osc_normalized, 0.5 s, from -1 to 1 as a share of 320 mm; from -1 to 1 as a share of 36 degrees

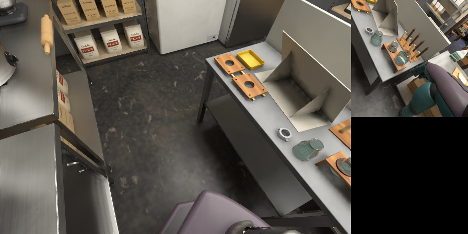R 231 -359 1041, 0 0 -100, 100 0 0, 96, tips 15 -12 123, 21 106 124, 4 106 125, -13 107 122, -28 104 102. Base. Head 35 57. Camera -3 193 1474, 45 31 -84, 57 -82 0

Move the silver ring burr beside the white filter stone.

[0.001, 0.000, 0.000, 0.000, 0.000, 0.000, -1.00, 0.000, 0.000, 0.000, 0.000, 0.000, 0.000, 0.000, 0.000, 0.000, 0.000, 0.000, 0.000, 0.000, 0.000, 0.000, 0.186, 0.423, -0.379, 0.000, 0.000]
